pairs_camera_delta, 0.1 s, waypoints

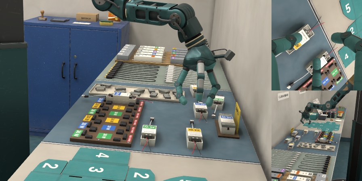R 173 24 1108, -8 97 -25, -88 -19 -44, 62, tips 0 -40 152, 34 20 152, -34 20 153. Base. Camera 462, 5 -96 -28

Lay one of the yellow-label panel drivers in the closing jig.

position x=-2 y=+34 z=+10 rotation rx=-0.1 ry=-0.3 rz=-0.1 grip=-1 thumb thumb_x=+0 thumb_y=+0 thumb_z=+0 index index_x=+0 index_y=+0 index_z=+0 middle middle_x=+0 middle_y=+0 middle_z=+0 | base forward=+1 left=+0 turn_left=+0.0
